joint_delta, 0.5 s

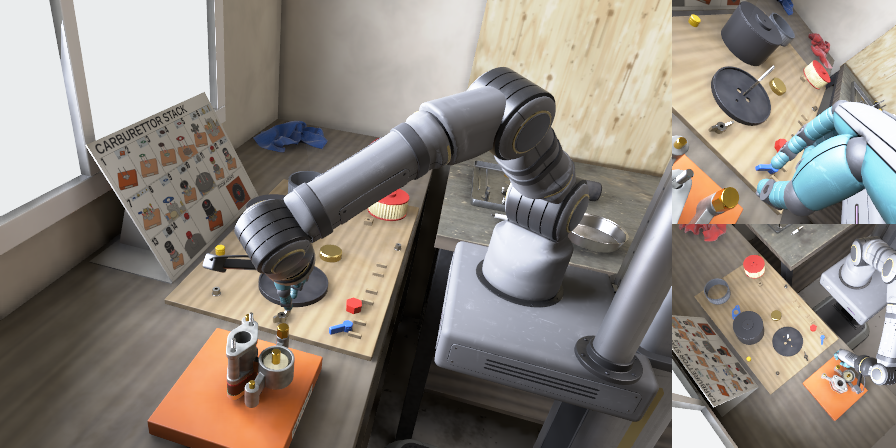R joints -60 43 -17 77 -18 92 137, 396 248 982, 0 -9 -100, 5 -99 9, 5, tips 13 26 104, 14 51 104, 5 36 61. Torso joints 585. Base. Camera 209 779 1430, 21 -84 -49, -95 -29 9

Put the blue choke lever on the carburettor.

R470356492832378227469502t499499500i499502501m500500501 B500500500
